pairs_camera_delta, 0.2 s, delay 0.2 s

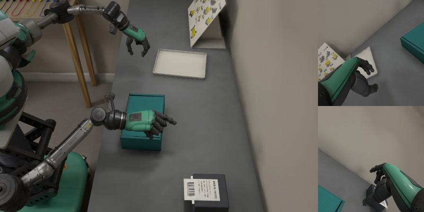R 7 82 1009, 61 53 60, 79 -42 -44, 56, tips 9 -1 125, 24 98 126, 3 42 81, -10 40 64, -22 40 57. L -99 -244 1341, -3 68 74, -100 -4 -1, 36, tips 15 -21 124, 24 -72 125, 6 -72 125, -10 -40 66, -21 -39 60. Base. Camera 973, -1 -68 -73

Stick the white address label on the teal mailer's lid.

R: position x=+0 y=+0 z=+0 grip=+18 thumb thumb_x=+5 thumb_y=-13 thumb_z=-3 index index_x=-7 index_y=+8 index_z=-3 middle middle_x=+0 middle_y=+3 middle_z=-7 ring ring_x=+0 ring_y=+0 ring_z=+1 little little_x=+0 little_y=+0 little_z=+2 | L: position x=+0 y=+0 z=+0 grip=+1 thumb thumb_x=+0 thumb_y=+0 thumb_z=+0 index index_x=+1 index_y=+0 index_z=+0 middle middle_x=+0 middle_y=+0 middle_z=+0 ring ring_x=+0 ring_y=+0 ring_z=+0 little little_x=+0 little_y=-1 little_z=+0 | base forward=+0 left=+0 turn_left=+0.0
